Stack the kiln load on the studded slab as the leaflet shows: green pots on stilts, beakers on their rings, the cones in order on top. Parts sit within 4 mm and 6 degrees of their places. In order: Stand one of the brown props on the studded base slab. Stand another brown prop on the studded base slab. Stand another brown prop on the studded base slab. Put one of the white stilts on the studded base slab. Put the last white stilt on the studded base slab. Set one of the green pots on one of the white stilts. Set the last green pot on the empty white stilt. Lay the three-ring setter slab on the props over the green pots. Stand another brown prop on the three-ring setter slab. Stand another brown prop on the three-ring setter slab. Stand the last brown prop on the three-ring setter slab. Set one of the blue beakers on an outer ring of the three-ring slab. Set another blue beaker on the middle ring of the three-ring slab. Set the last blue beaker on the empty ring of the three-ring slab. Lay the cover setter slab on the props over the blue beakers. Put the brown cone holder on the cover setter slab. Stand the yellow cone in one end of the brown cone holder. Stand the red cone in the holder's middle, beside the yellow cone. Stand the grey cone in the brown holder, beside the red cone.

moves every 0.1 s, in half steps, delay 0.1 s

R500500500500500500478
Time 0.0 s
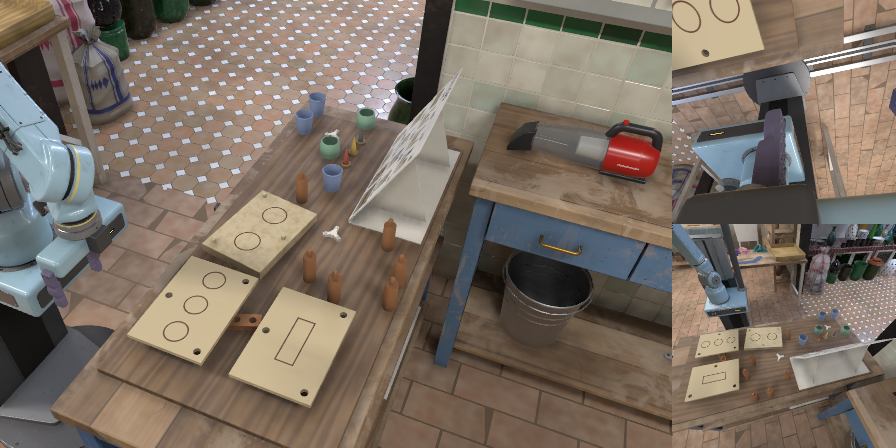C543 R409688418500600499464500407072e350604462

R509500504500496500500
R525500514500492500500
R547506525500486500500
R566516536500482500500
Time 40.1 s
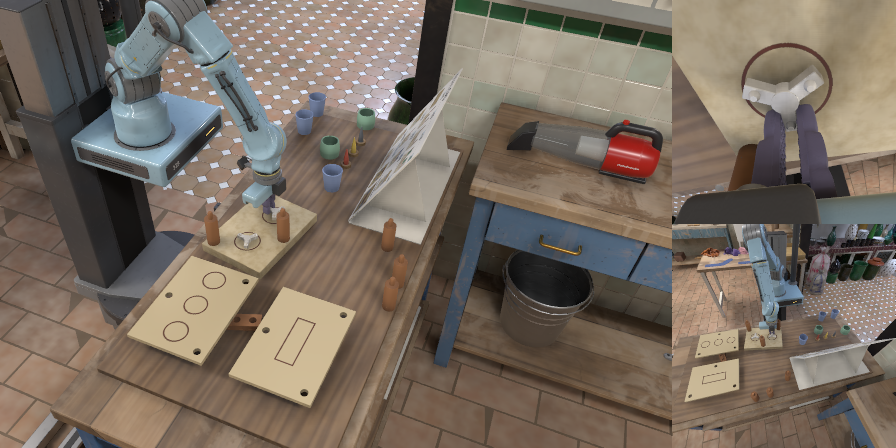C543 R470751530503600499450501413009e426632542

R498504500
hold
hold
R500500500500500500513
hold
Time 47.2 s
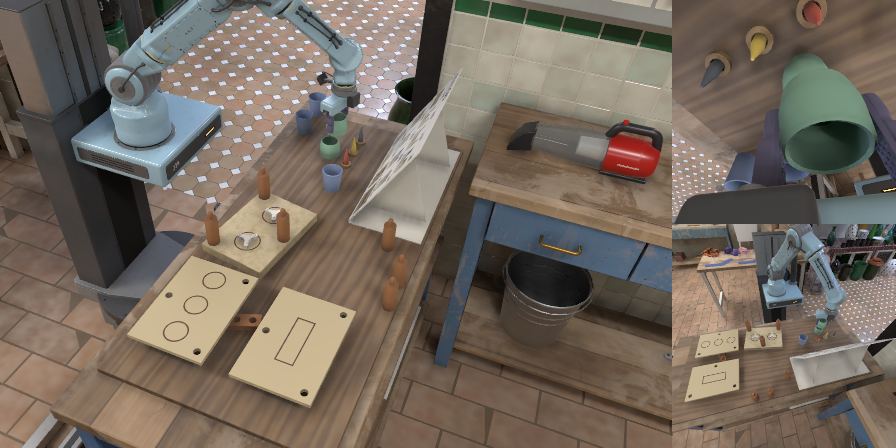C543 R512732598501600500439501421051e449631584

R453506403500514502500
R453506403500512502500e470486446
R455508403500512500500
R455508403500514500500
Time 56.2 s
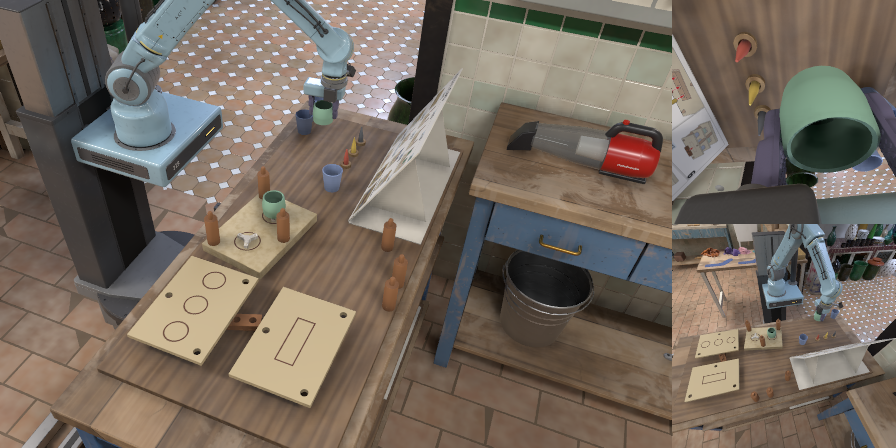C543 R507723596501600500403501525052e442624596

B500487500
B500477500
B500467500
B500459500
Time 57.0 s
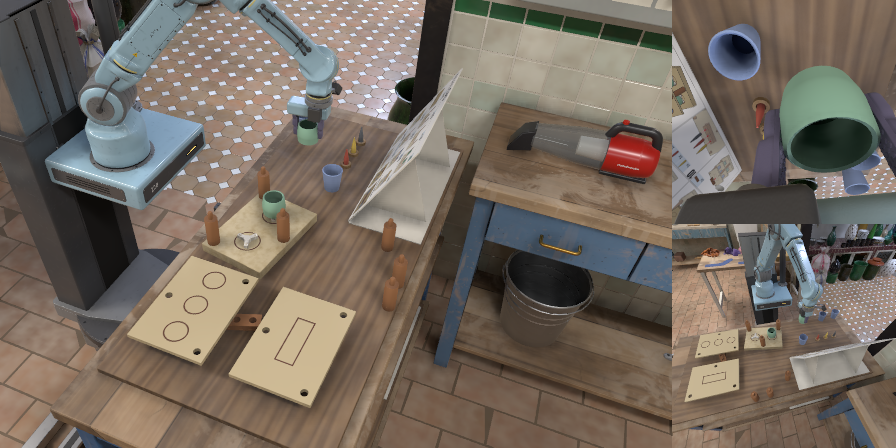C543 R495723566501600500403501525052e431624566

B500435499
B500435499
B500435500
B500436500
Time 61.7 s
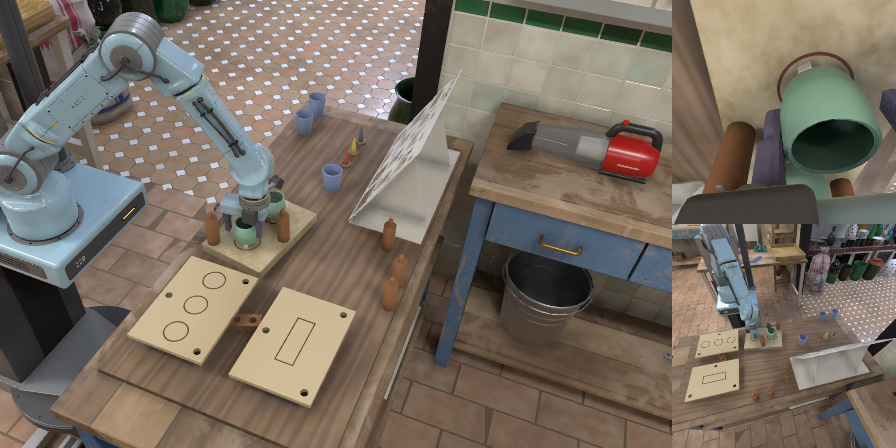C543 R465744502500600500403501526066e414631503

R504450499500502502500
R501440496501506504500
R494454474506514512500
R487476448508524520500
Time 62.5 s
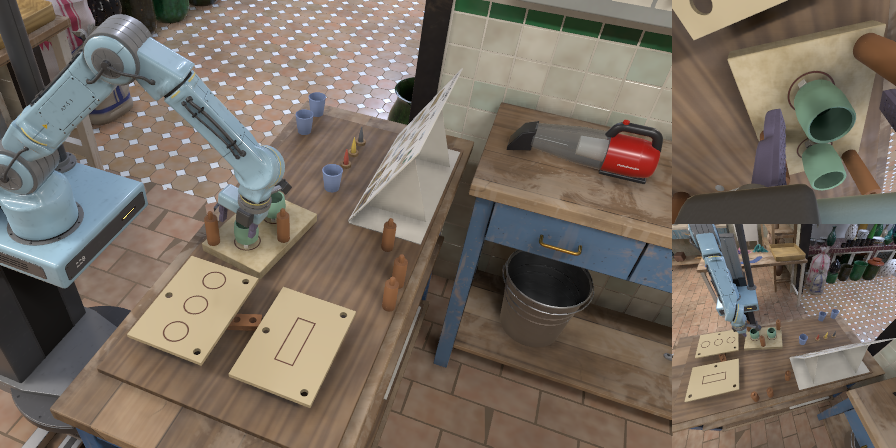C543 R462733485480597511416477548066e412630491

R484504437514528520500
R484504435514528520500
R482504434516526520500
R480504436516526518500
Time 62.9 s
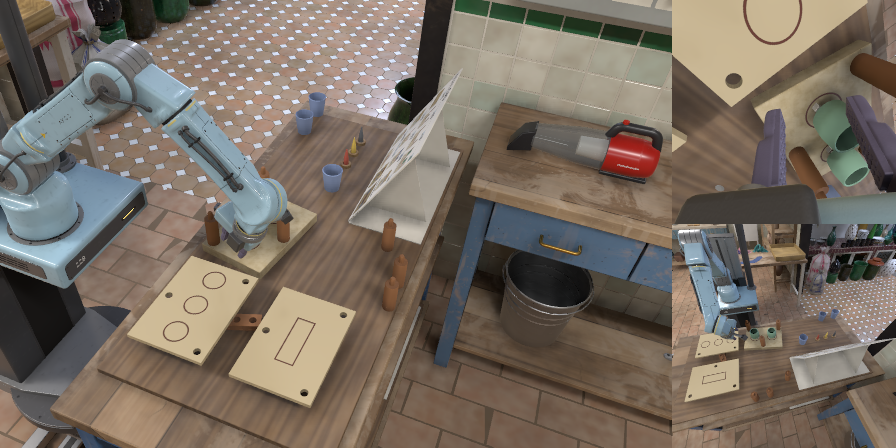C543 R458733471470591528432459561032e415636479

R478504437517528516500
R477504439519528517500
R476504437521526515500
R475504441519526515500
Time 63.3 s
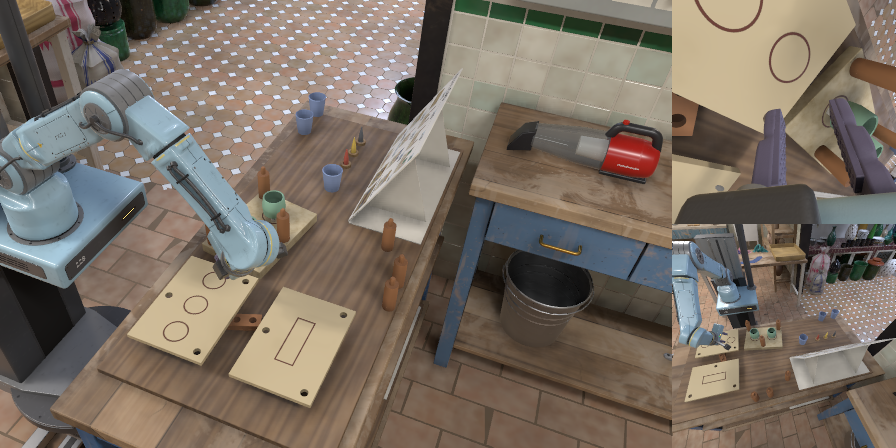C543 R453734457467582547451443566032e415643466

R472502442520528513500
R470502442522528511500
R468502441522526511500
R468502441522526511500
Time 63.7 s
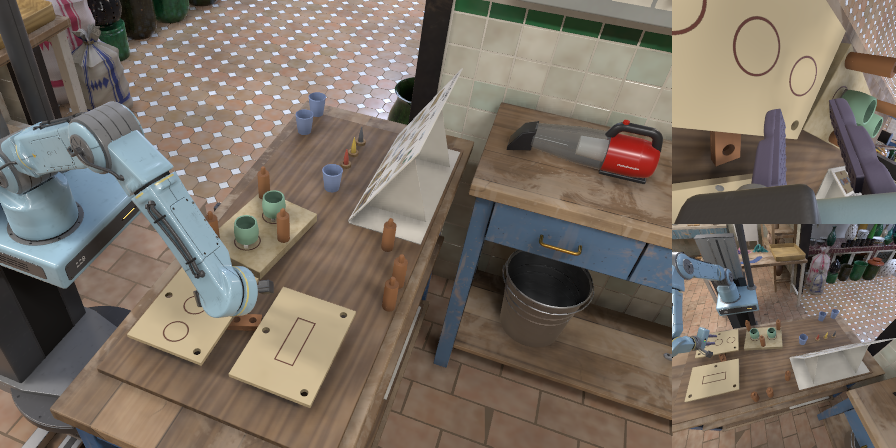C543 R447734444471570565471429564032e411651452

R468502445523528507500
R464504444525528508500
R466506445525528506500
R467508447523526505500
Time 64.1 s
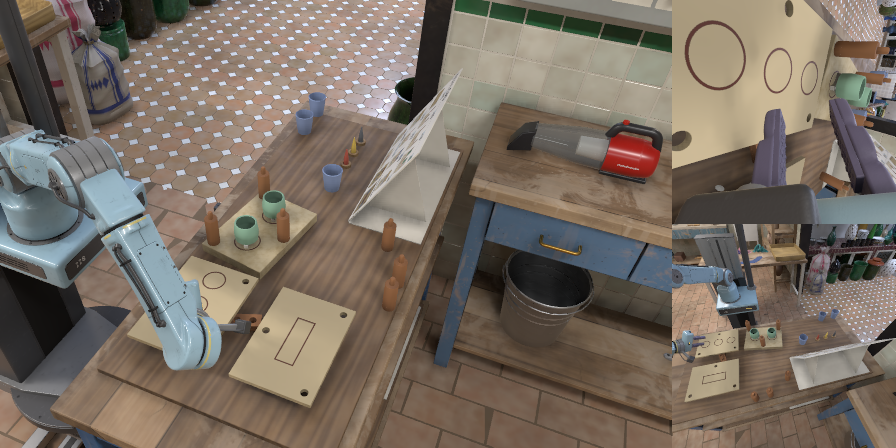C543 R439735432483555582488417554032e404659438

R467514449524526503500
R469522450524528502500e453552438
R470532452524528502500
R476540462525526500500
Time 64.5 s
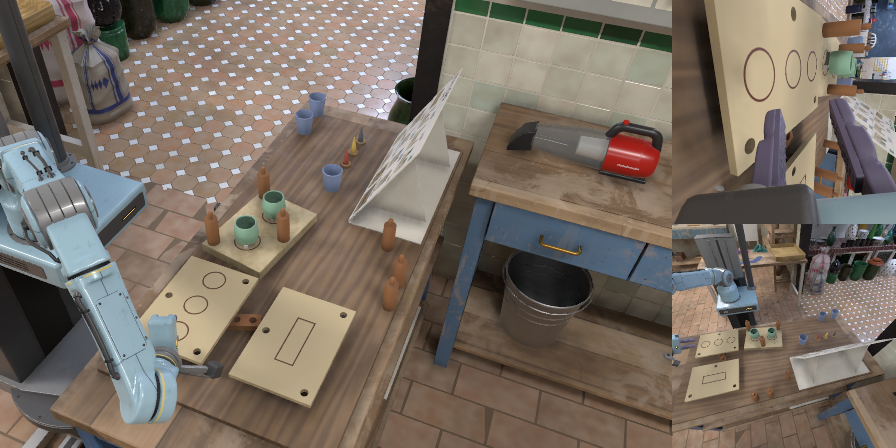C543 R433739421500539592499408539032e395670426

R484550472523526497500
R490550479521524497500
R496542491517518498500
R499530498511512498500
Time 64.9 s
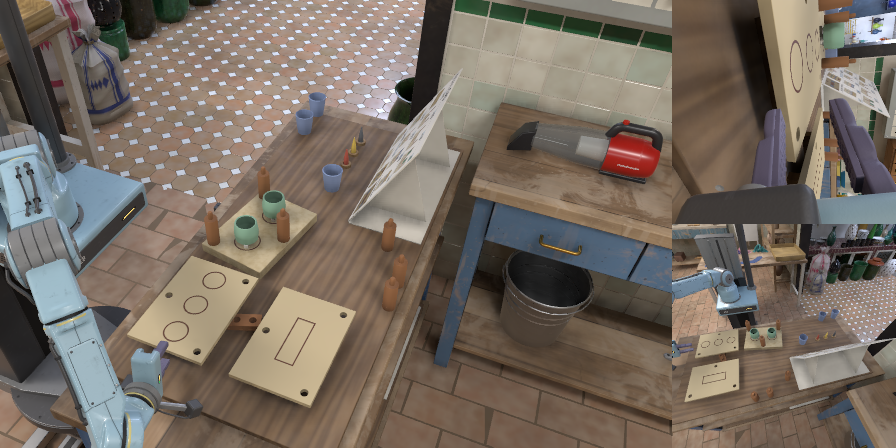C543 R430749416517523596502403523032e389684418

R500514500504508499500
hold
hold
hold
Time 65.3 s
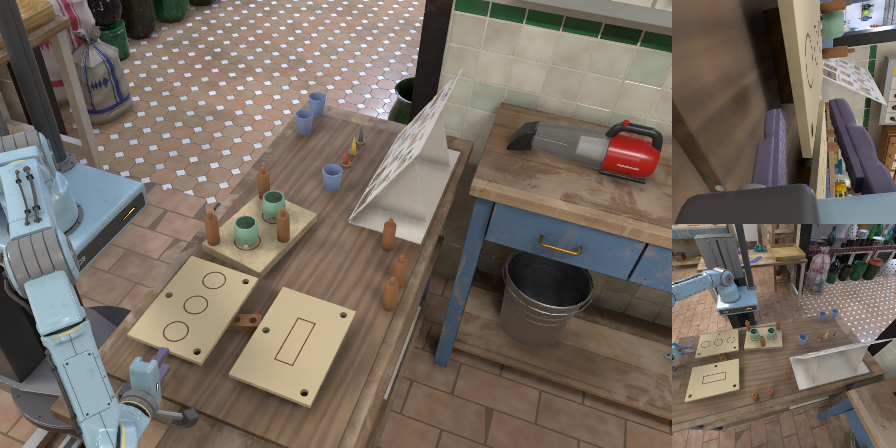C543 R430751416520521596503402521032e389685418

R508506518502498500500
R516508537
R518508547
R513504548
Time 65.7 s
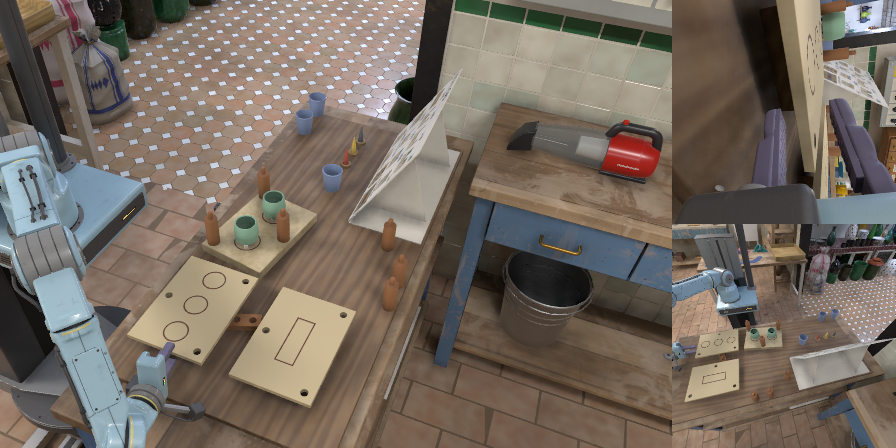C543 R433752423519521596503402520032e393684420

R510504545500500502500
R507500539500500500492
R505494522504500499500
R501488506508500500486
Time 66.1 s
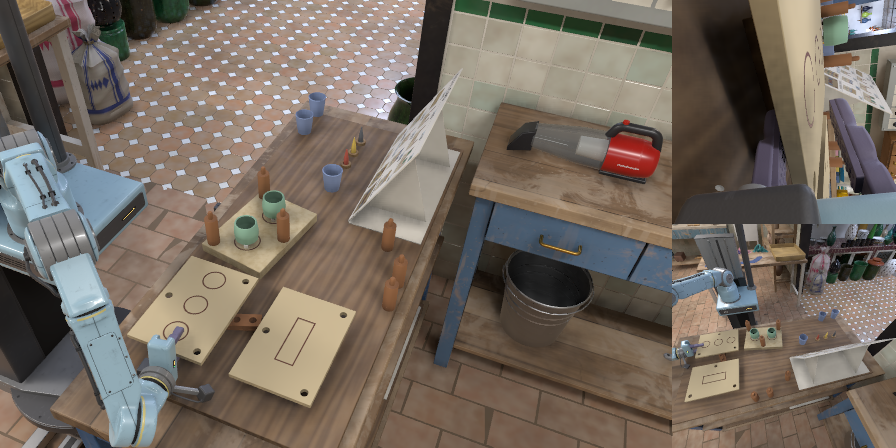C543 R435752431519519596503402519025e397680423

R500484500513500499500
R500480500515500497496
R500482500513500499500
R500484500511500498500
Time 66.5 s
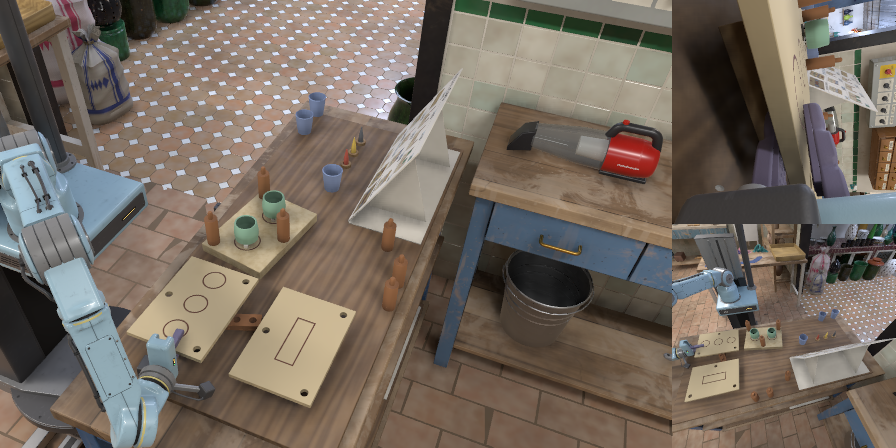C543 R435749431519510598502400510014e394681421

R500490500506500499500
hold
hold
R500500498500500500486
hold
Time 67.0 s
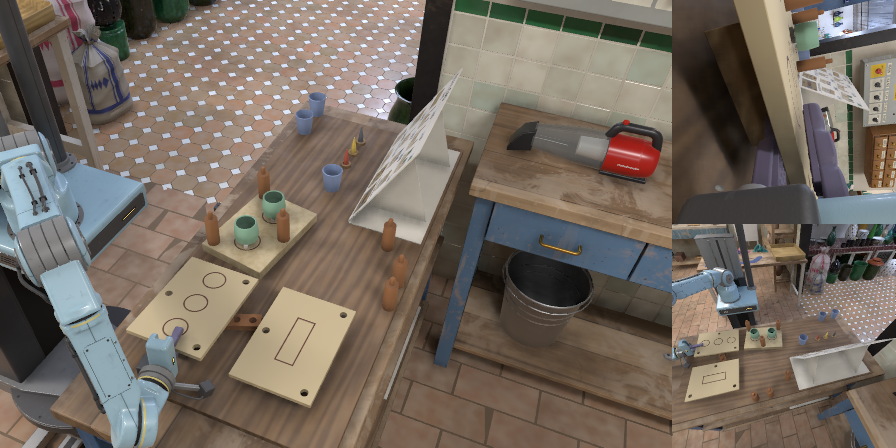C543 R435748431519507598502400507014e393682421

hold
R500498500
hold
hold
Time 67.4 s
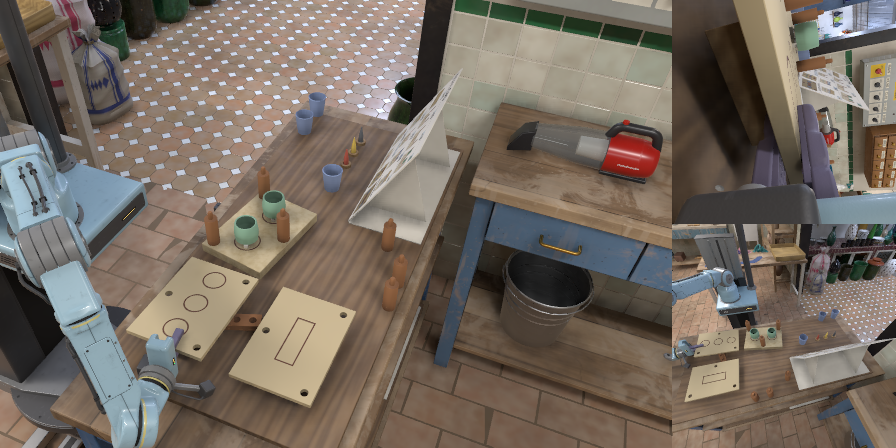C543 R435748431519507598502400507010e393682421

hold
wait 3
R500480500505500497500
R500460502509498496500
R492452508514494495500
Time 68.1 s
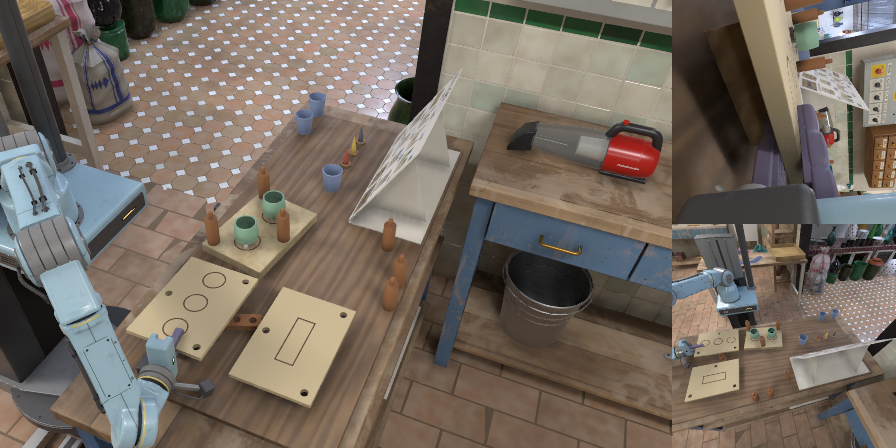C543 R435745431519507598501400507010e392679421

R481456518513488497500
R465460529509478498500
R454462539506468499500
R449466542506466499500
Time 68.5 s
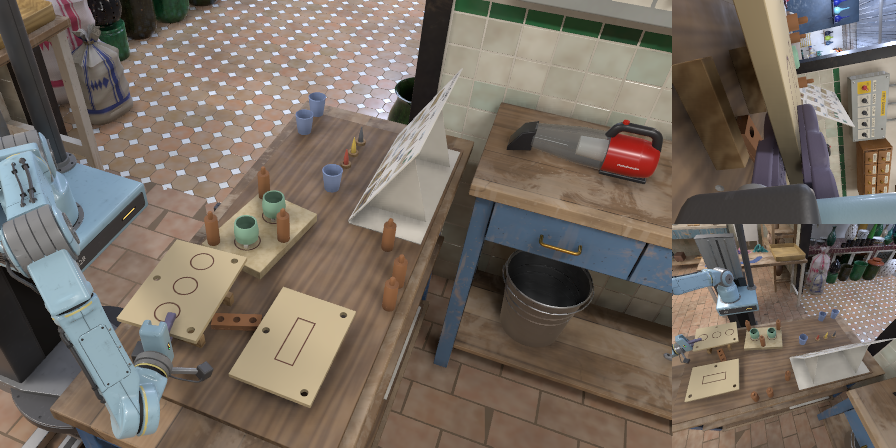C543 R429737436505503600499400503010e389673421

R449466544506464501500
R450470546506464501500
R454474547506464501500
R456478547506464501500
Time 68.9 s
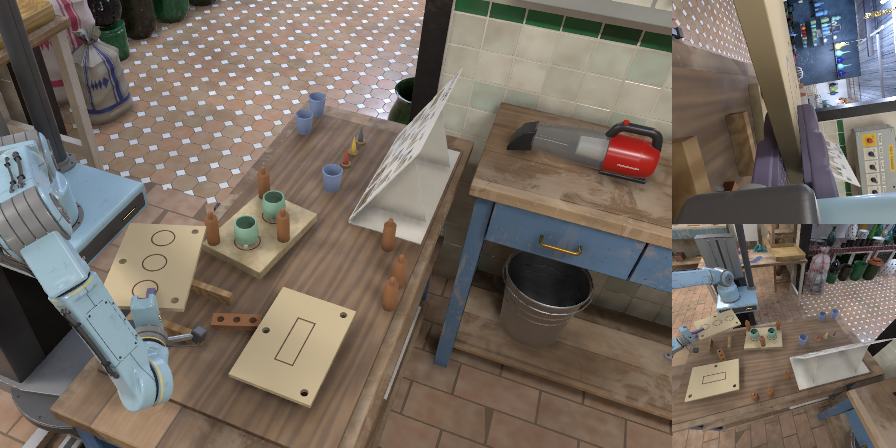C543 R418731445477502597499400502010e388665423

R459478544506464501500e500482508
R460480540506464501500
R461482536506464501500
R466484533505464503500
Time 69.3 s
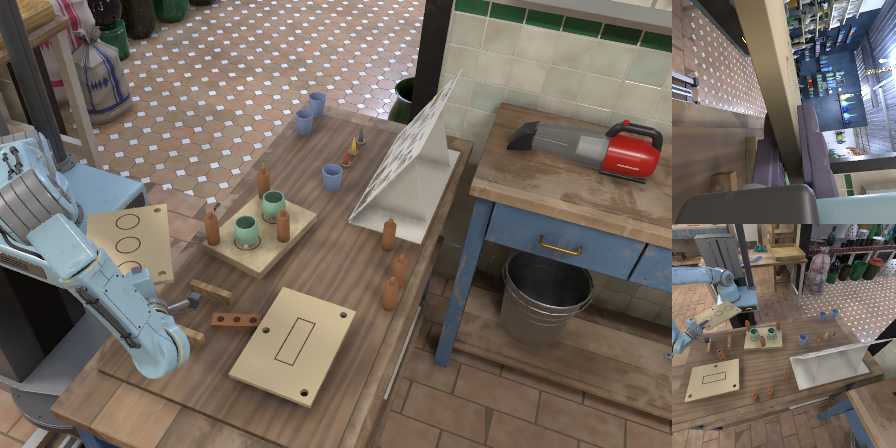C543 R409727454450502587498400502010e390660427

R468486530503464503500
R471486526503464503500
R474484523505464503500
R477484517505464505500
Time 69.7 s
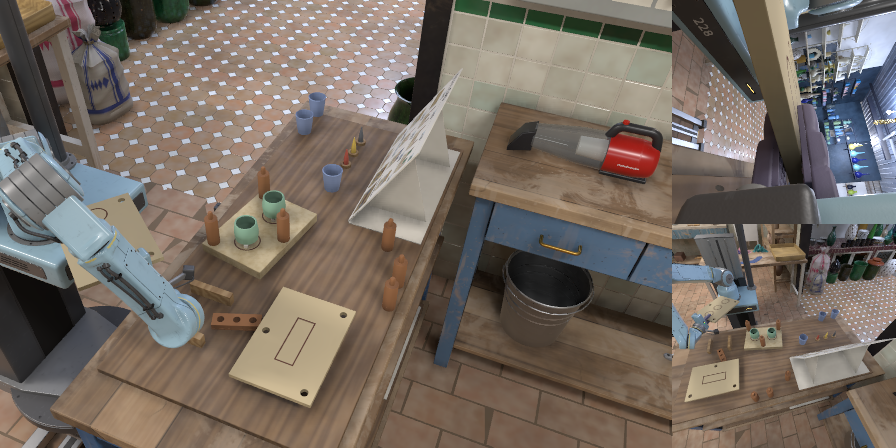C543 R402724460427503569497400501010e394656432

R480486516503464505500e519498515
R484486515503462505500
R489486510503464505500
R494486509503464505500
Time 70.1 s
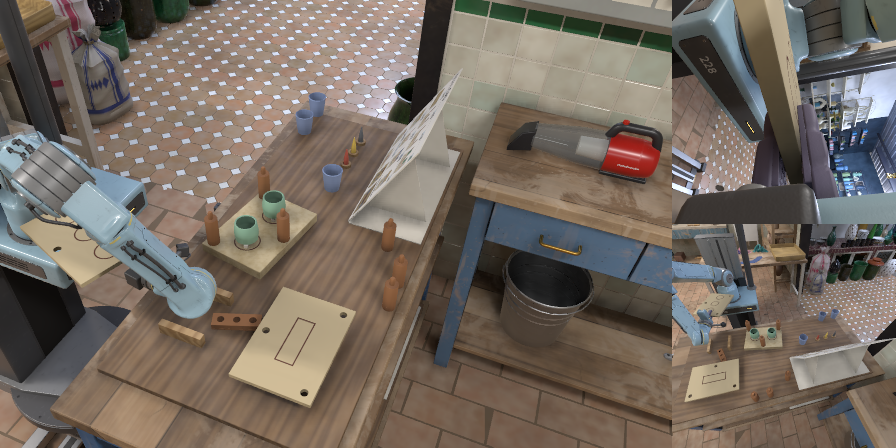C543 R398722463411502545498400500010e399654437

R496486507503464505500
R503486505501464504500
R507486504501464504500e547480564
R510486502501464504500e554474586
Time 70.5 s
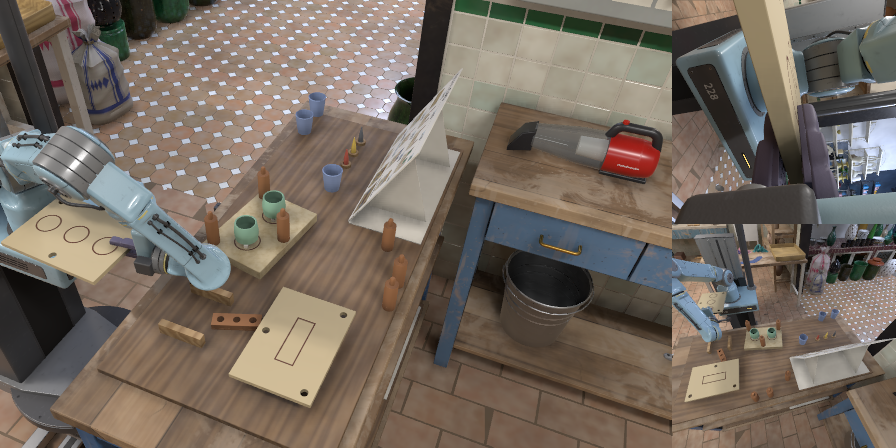C543 R398719464402502518498400500010e406650447

R514486503501464504500e550478586
R520486503499464506500e544482586
R524486502499462506500e540484585
R530484503499462504500e535484588
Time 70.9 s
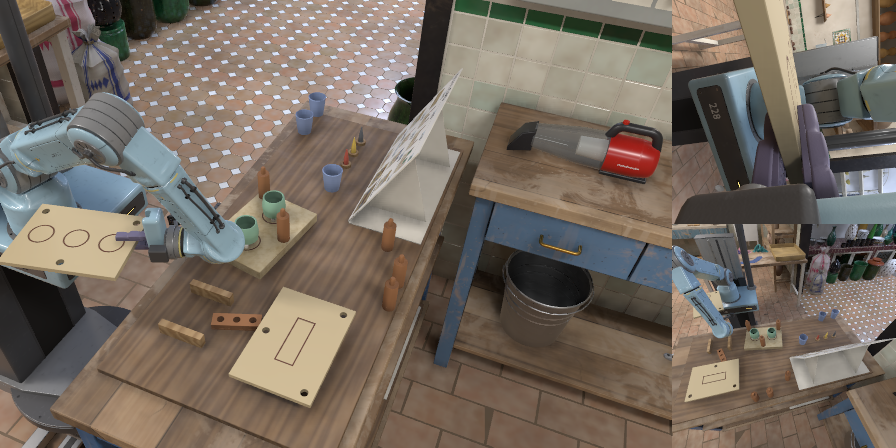C543 R402717464401502490498400499010e415645465

R534484502499464504500e530488583
R540486503499464504500e526494574
R544486504499464504500
R548486507499464504500
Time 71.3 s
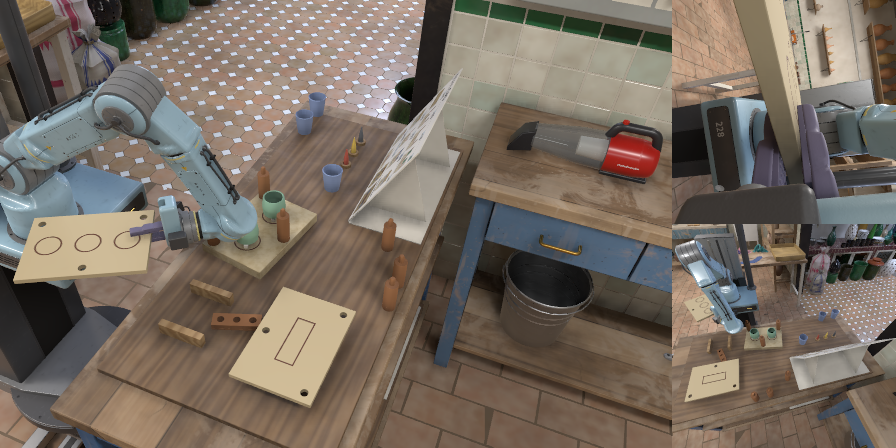C543 R410714465408502462498400498010e420642480

R551486510497464505500
R556486513497462505500
R560486514497462503500
R564486517497464503500
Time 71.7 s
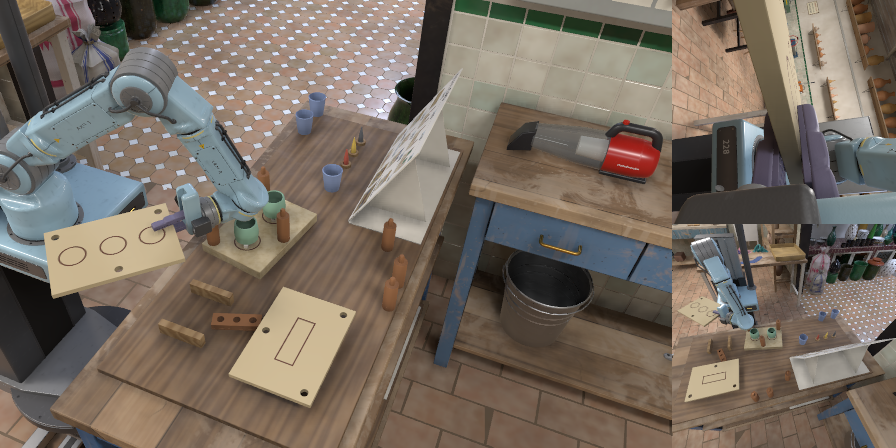C543 R422711467423502437499400498010e422641493

R567486520497464503500
R570488525497464503500e508506553
R572490527496464501500
R573496529496464501500
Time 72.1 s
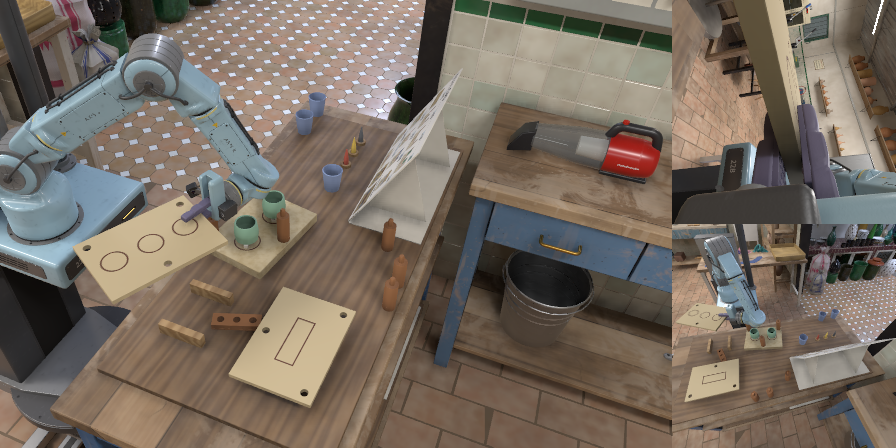C543 R437709472443502418500400498010e423641504

R570500533495466503500
R554504523495474503500
R536506513496484501500
R518504504496492501500
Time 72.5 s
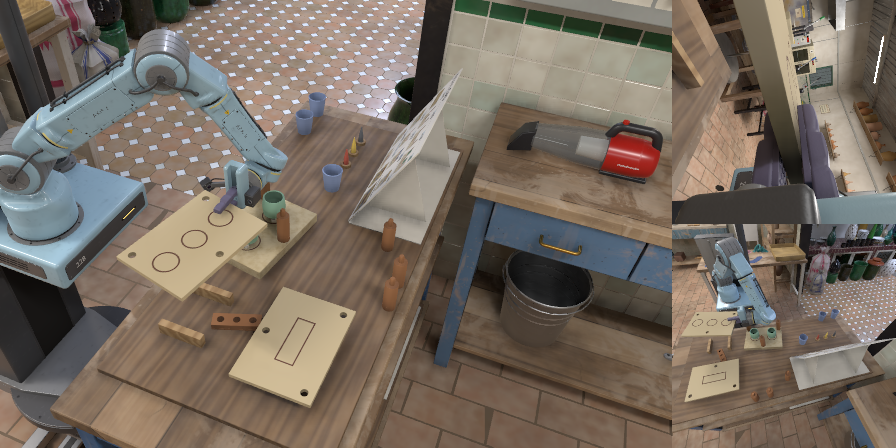C543 R451710477463502407500400498010e425643511

hold
hold
R499496498493502503500
hold
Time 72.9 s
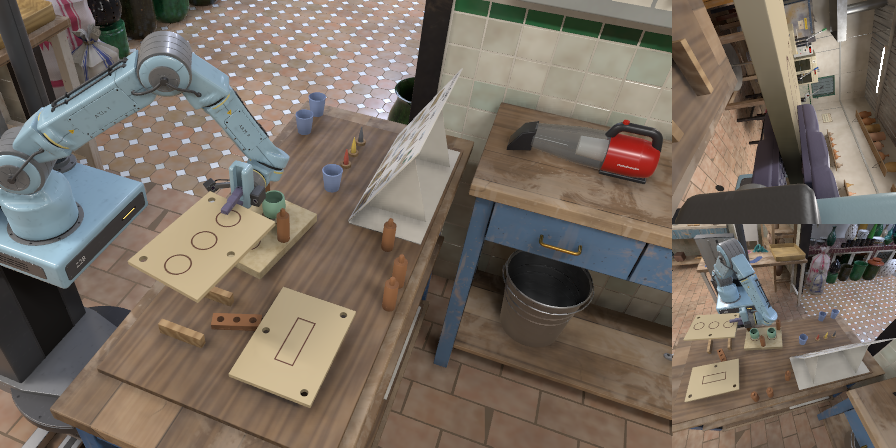C543 R452710478465502406500400498010e425644512

R500496500493500503500
hold
B500501500
R498498500493500503500 B500507500
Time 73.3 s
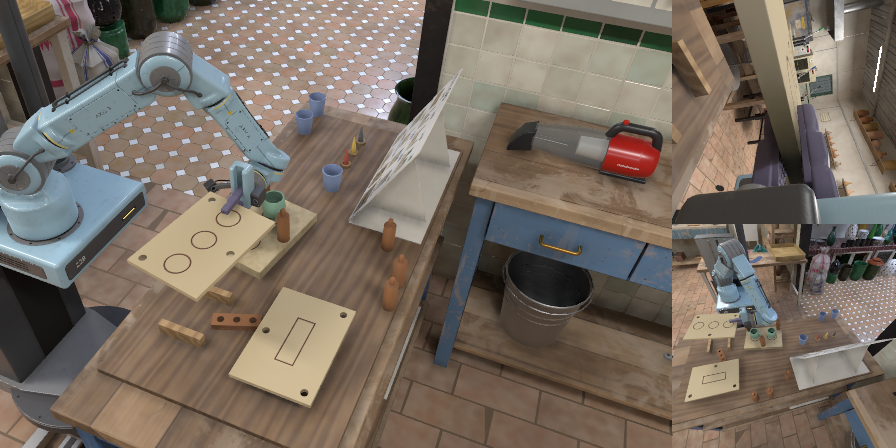C543 R452710478465501406501400499010e426644512

B500518500
B500531500
B500542500
B500550500
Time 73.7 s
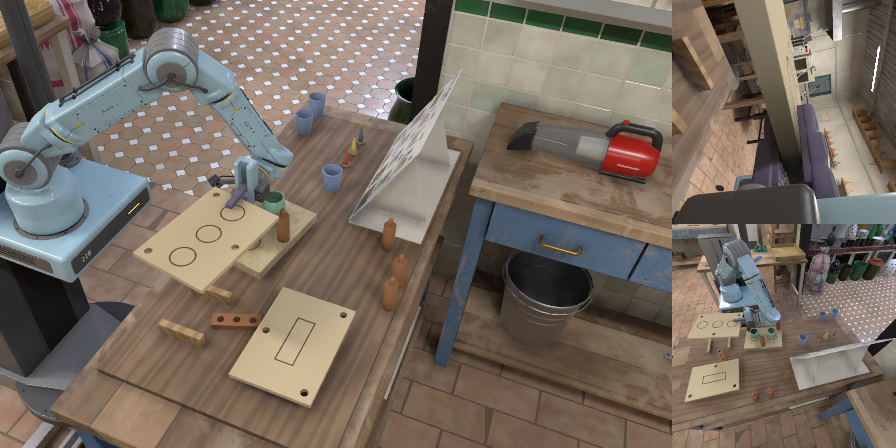C543 R456711486465500406501400500010e430645524

B500557500
B500560500
B500561500
B500558500
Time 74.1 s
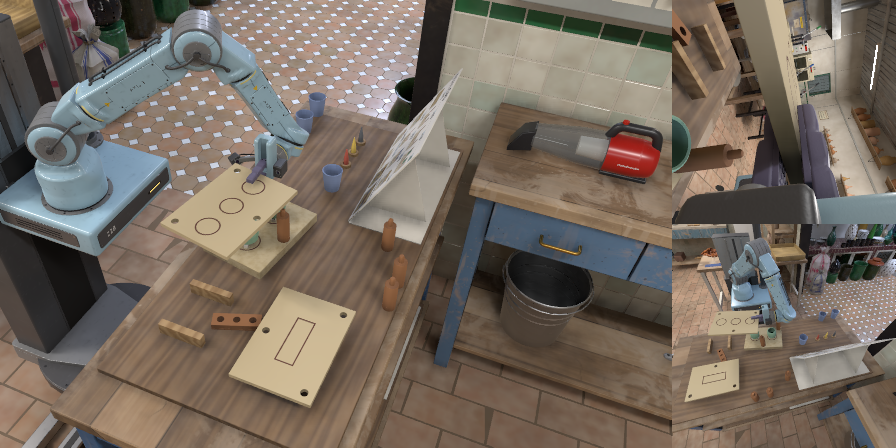C543 R465711510465500406501400500010e439645548

B500553500
B500545500
B500535499
B500524500
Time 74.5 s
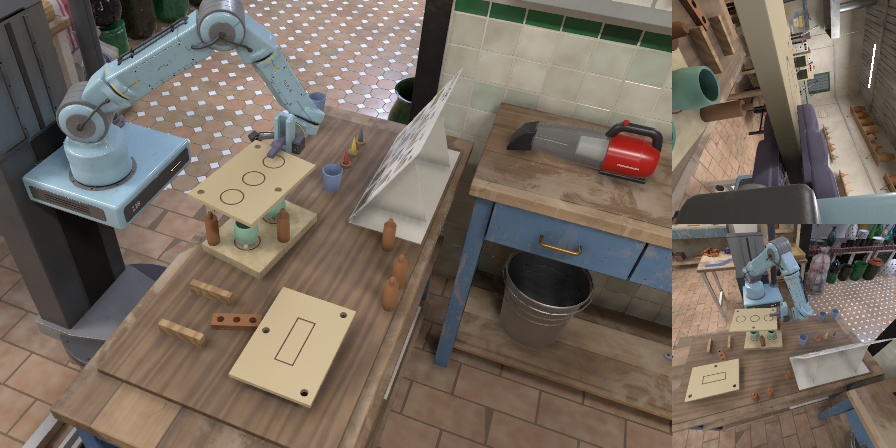C543 R473711531465500406501400500010e447645567

B500511500
hold
hold
hold
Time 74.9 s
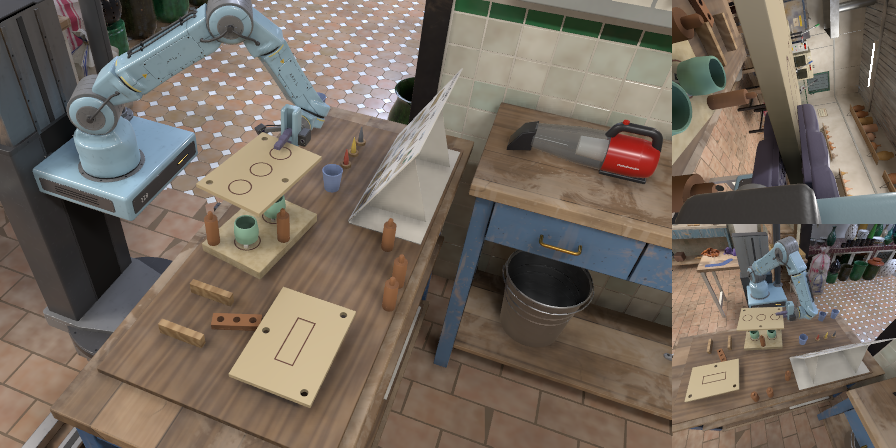C543 R474711534465500406501400500010e448645569

R500496502
hold
hold
R500512500
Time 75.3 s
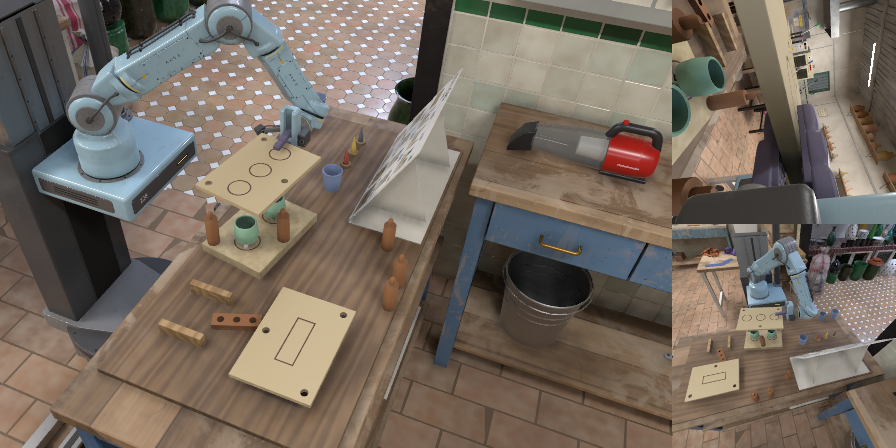C543 R474710535465500406501400500010e448645569

R500528500494500501500
R500542500
R499548498494500499500
R499544498
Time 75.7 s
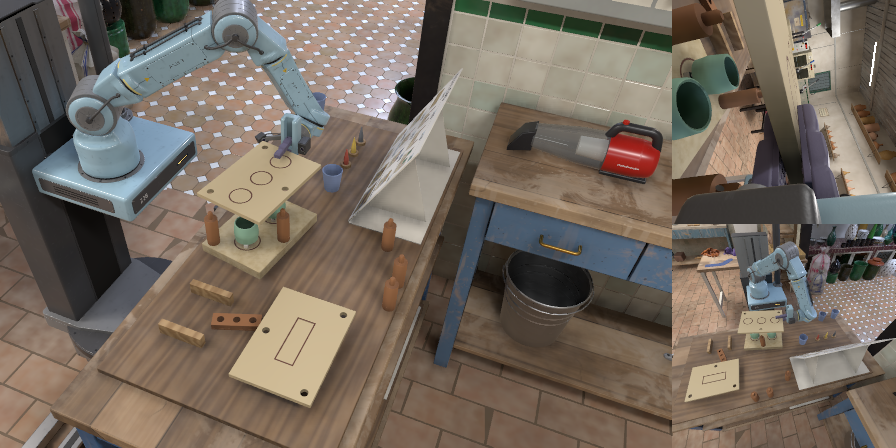C543 R474719535465500406499400500010e452651568

R500530500
R500514502
hold
hold
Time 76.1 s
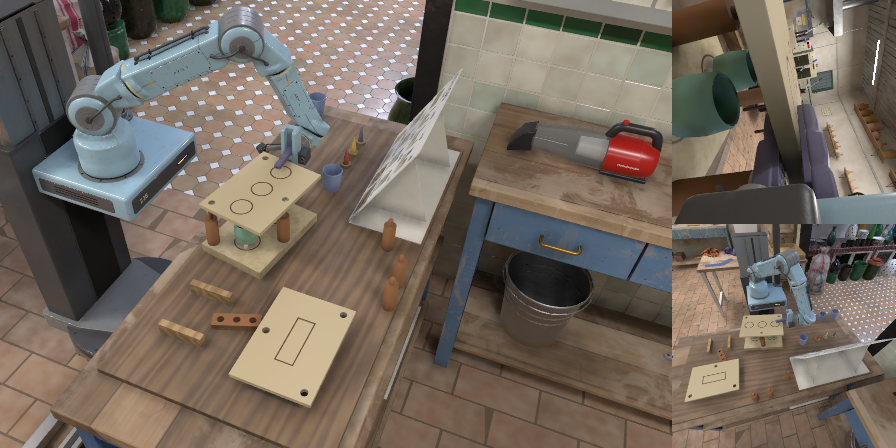C543 R475724535465500406499400500010e454655568

hold
hold
R499496498
R497496497
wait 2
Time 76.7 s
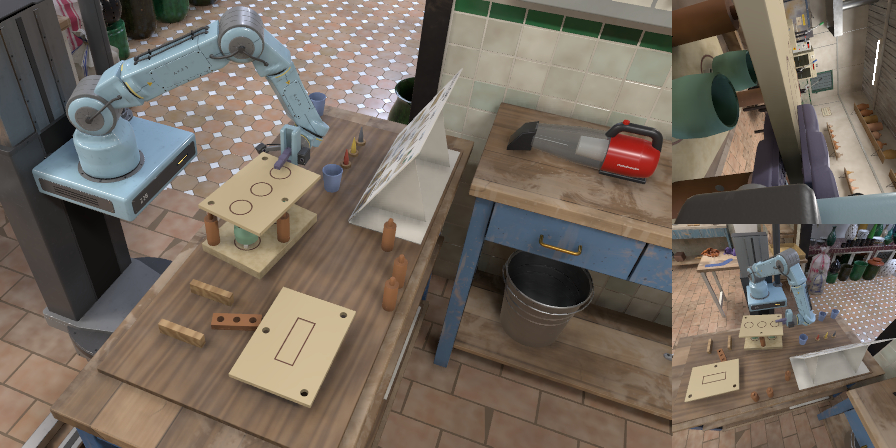C543 R474724534465500406499400500010e454655568

R500496500
hold
R498498500
R496506499
R492514498495500503500
R492516498
R492516498
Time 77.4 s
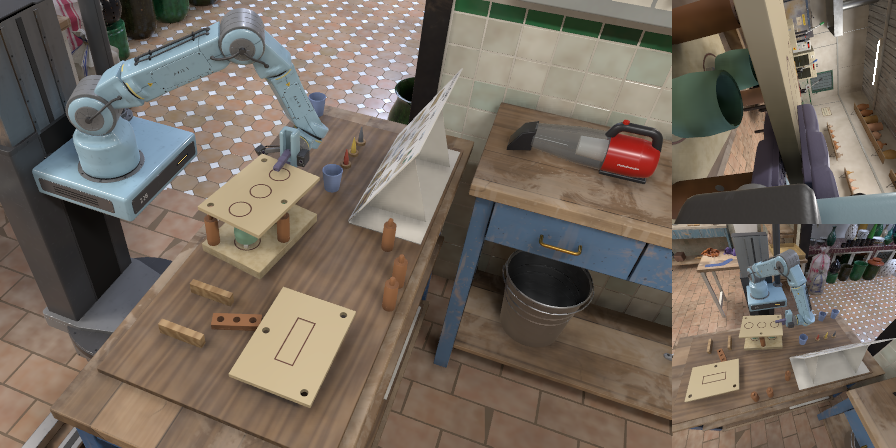C543 R473726534465500406499400500010e455657567

R496516499495500503500
R498514500e508516494
R500512502e508516494
R498514500e506514499
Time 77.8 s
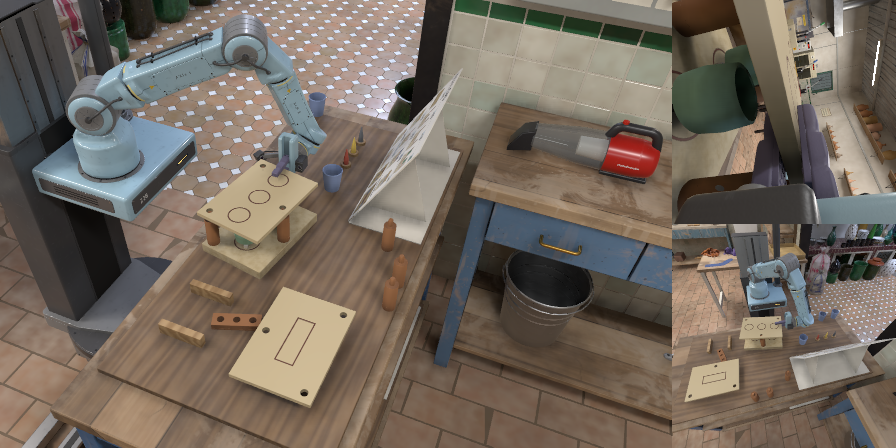C543 R473730534465500406500400500010e456660565

R500514500e505512503
R500510498e503508505
R498504500e501504506
R498500501496500501500e499500506
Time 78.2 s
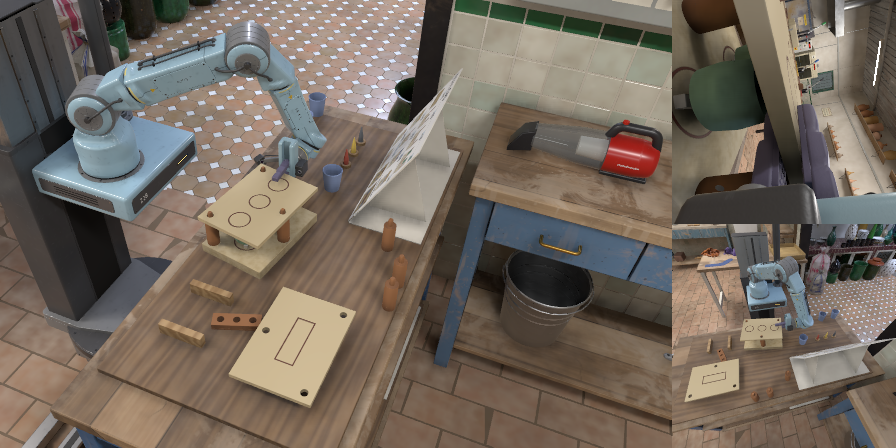C543 R473733534465500406500400500010e457662564

Re499498506
Re499498506
Re501498506
Re501498506
R500498500
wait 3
R500500500500500500514
hold
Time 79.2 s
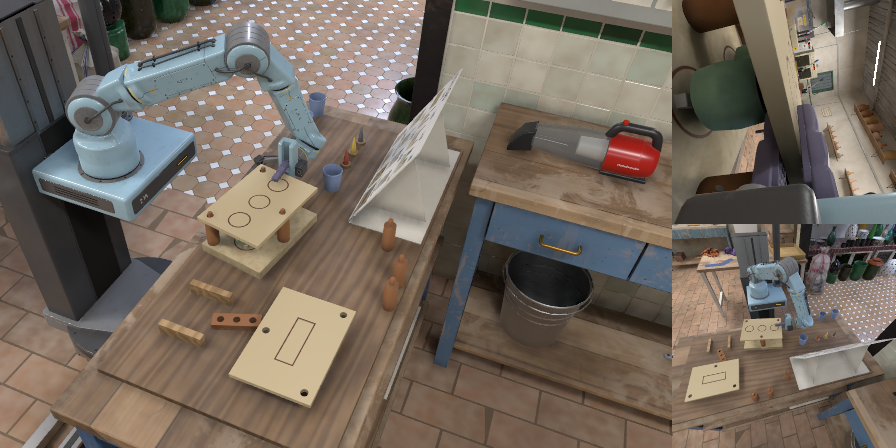C543 R473733534465501406500400499011e457662564

hold
hold
hold
hold
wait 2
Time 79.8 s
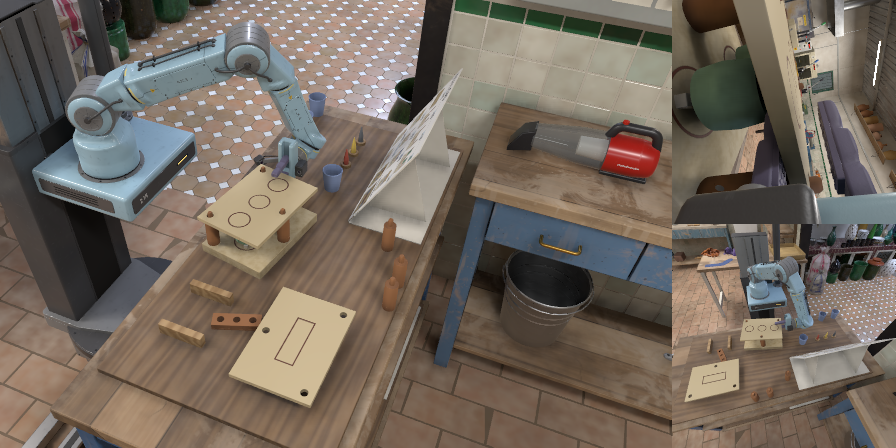C543 R473733534465500406500400500024e457662565

hold
R501502502502500500500
hold
R500500500
hold
R500500500500500500526
R501502504
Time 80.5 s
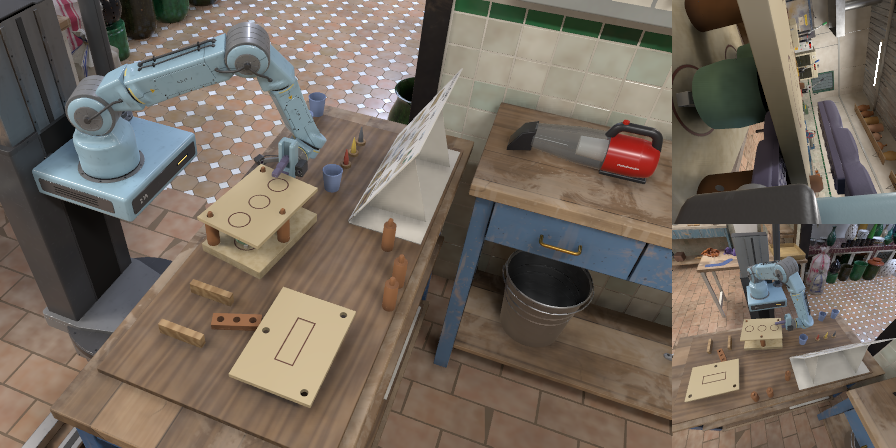C543 R473734534465501406500400499024e457662564

R504504511
R512504529
R520500548
R522494556500500498500
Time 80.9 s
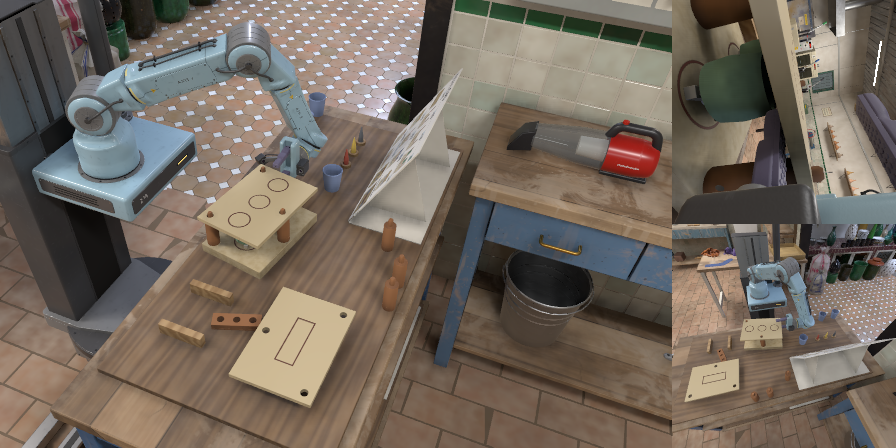C543 R475734539465501406500400499050e458664570

R519484552503500497500
R517460533511498490500
R513436507519498482500e470428462
R526438475526498475500
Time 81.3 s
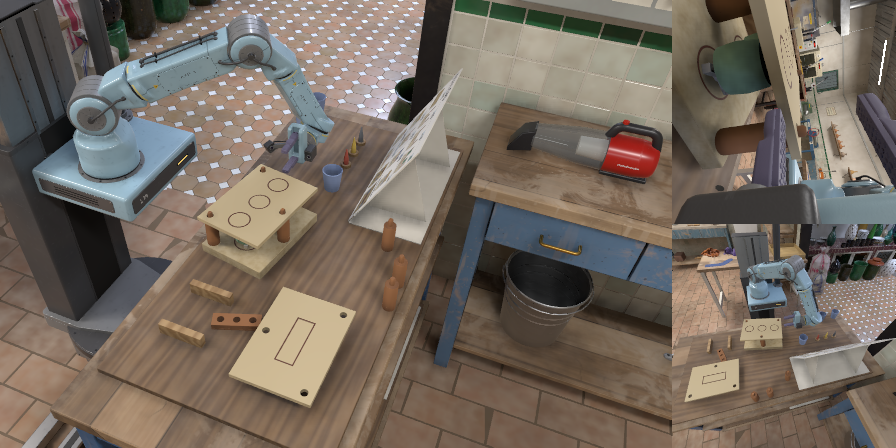C543 R479728548466508406494400494050e454656572

R550458452527498473500
R567478440527496473500
R573492435525496473500
R573502433525496473500
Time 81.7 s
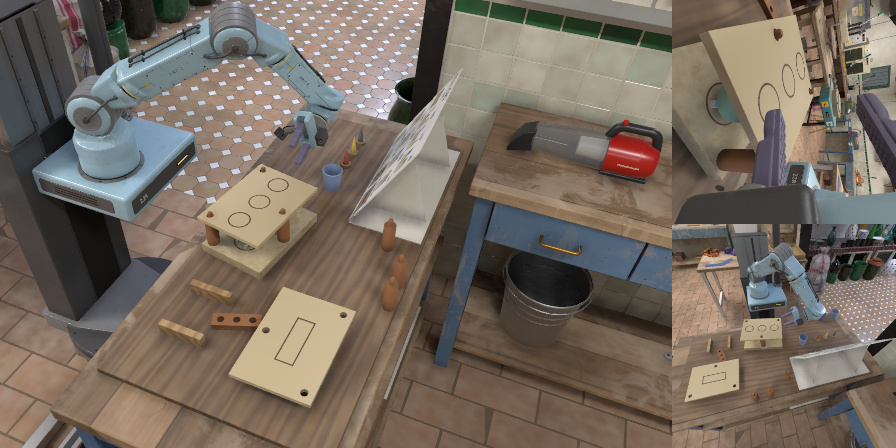C543 R490720537472532410475407474050e450649556

R573508433523496472500e497512423
R571508432523496471500e496518421
R570510430523496471500
R568510428523496471500
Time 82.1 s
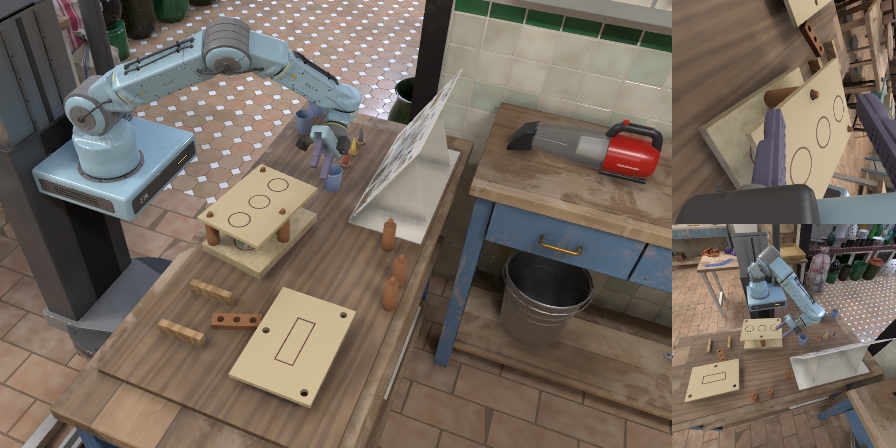C543 R506721523483553417458420458050e449653540

R566510427524496469500
R565512425522496468500
R561510422520496468500e488532427
R557510421520494468500
